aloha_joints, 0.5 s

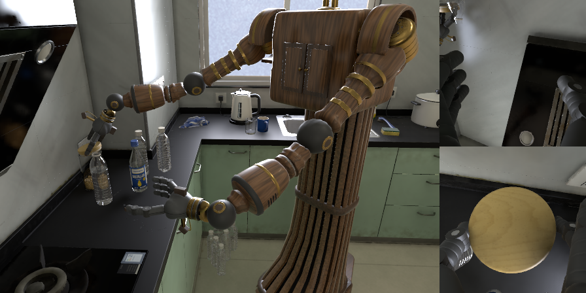R joints 42 37 34 26 -49 91, 687 -697 193, 49 -29 -82, -51 -86 0, 92, tips 0 -57 145, 23 84 143, 0 52 147, -23 87 141. L joints 42 -10 26 -83 56 -27, 737 -92 245, 46 -89 0, 89 46 1, 111, tips 0 65 145, 23 -64 146, 0 -64 147, -23 -63 147. Torso joints 930. Camera 1058 612 714, -60 -70 -39, -76 65 -1
[0.733, -0.179, 0.447, -1.442, 0.975, -0.469, 0.88, 0.000, 0.065, 0.145, 0.023, -0.064, 0.146, 0.000, -0.064, 0.147, -0.023, -0.063, 0.147, 0.741, 0.639, 0.599, 0.445, -0.858, 1.589, 0.73, 0.000, -0.057, 0.145, 0.023, 0.084, 0.143, 0.000, 0.052, 0.147, -0.023, 0.087, 0.141, 0.930]

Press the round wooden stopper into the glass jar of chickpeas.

[0.731, -0.179, 0.451, -1.444, 0.975, -0.466, 0.89, 0.000, 0.066, 0.145, 0.023, -0.064, 0.146, 0.000, -0.064, 0.146, -0.023, -0.064, 0.147, 0.783, 0.625, 0.504, 0.440, -0.770, 1.553, 0.61, 0.000, -0.019, 0.141, 0.023, 0.089, 0.140, 0.000, -0.002, 0.133, -0.023, 0.089, 0.140, 0.930]
